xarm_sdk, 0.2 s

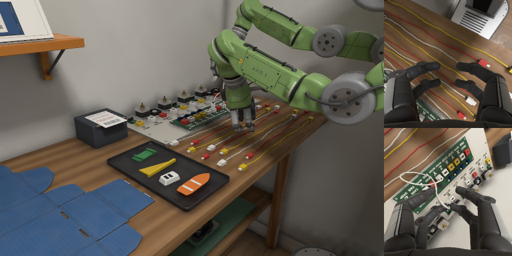R 607 -60 153, 17 43 -89, 54 71 45, 38, tips 18 -31 147, 18 22 146, -18 9 144, -18 -7 143. L 371 113 69, -11 -38 -92, -46 84 -30, 26, tips 18 21 131, 18 -21 131, -18 -21 131, -18 21 130. Base. Camera -28 831 416, 60 -69 -41, -75 -66 1
right.set_servo_cartesian([607.5, -59.9, 153.3, 153.2, -6.4, 145.8])
right.set_gripper_position(253)
right.move_thumb(18.4, -31.1, 146.8)
right.move_index(18.4, 22.4, 146.4)
right.move_middle(-18.4, 9.5, 143.6)
right.move_ring(-18.4, -6.7, 142.6)
left.set_servo_cartesian([371.2, 113.1, 68.9, -162.1, -15.4, -156.0])
left.set_gripper_position(179)
left.move_thumb(18.4, 21.2, 130.8)
left.move_index(18.4, -21.3, 130.7)
left.move_middle(-18.4, -21.1, 130.7)
left.move_ring(-18.4, 21.2, 130.3)
base.move(0.0, 0.0, 0.0)

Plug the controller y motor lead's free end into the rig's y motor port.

right.set_servo_cartesian([627.6, -75.2, 150.1, 157.9, -9.9, 132.2])
right.set_gripper_position(255)
right.move_thumb(18.4, -31.4, 147.0)
right.move_index(18.4, 22.7, 146.5)
right.move_middle(-18.4, -7.8, 133.9)
right.move_ring(-18.4, 10.6, 133.1)
left.set_servo_cartesian([369.0, 138.6, 69.8, -166.4, -8.6, -167.6])
left.set_gripper_position(178)
left.move_thumb(18.4, 21.6, 130.7)
left.move_index(18.4, -21.8, 130.7)
left.move_middle(-18.4, -20.9, 130.9)
left.move_ring(-18.4, 21.3, 130.2)
